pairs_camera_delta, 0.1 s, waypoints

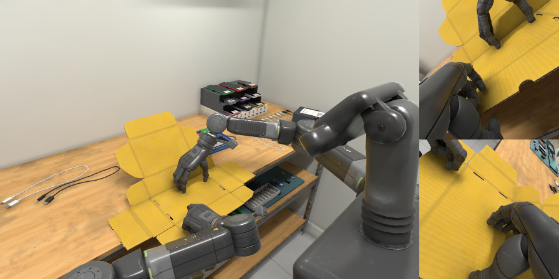R -54 153 874, -3 88 47, -78 27 -57, 79, tips 15 -1 124, 22 93 125, 4 93 124, -13 95 122, -27 94 107. L -33 261 730, -27 68 68, 60 67 -43, 30, tips 16 -16 107, 16 -78 108, 6 -44 74, -10 -40 66, -22 -39 60. Base. Camera 1384, 3 -88 -47

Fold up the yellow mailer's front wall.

R: position x=+3 y=+14 z=+8 rotation rx=+0.8 ry=+1.0 rz=-1.8 grip=+2 thumb thumb_x=-1 thumb_y=+1 thumb_z=+0 index index_x=-2 index_y=+2 index_z=+0 middle middle_x=+0 middle_y=+5 middle_z=+3 ring ring_x=+0 ring_y=+0 ring_z=+0 little little_x=+0 little_y=+2 little_z=+0 | L: position x=-2 y=+0 z=+0 rotation rx=-0.4 ry=+0.1 rz=-0.5 grip=-1 thumb thumb_x=+0 thumb_y=+0 thumb_z=+0 index index_x=+0 index_y=+0 index_z=+0 middle middle_x=+0 middle_y=+0 middle_z=-1 ring ring_x=+0 ring_y=+0 ring_z=-1 little little_x=+0 little_y=+0 little_z=+0 | base forward=+0 left=+0 turn_left=+0.0
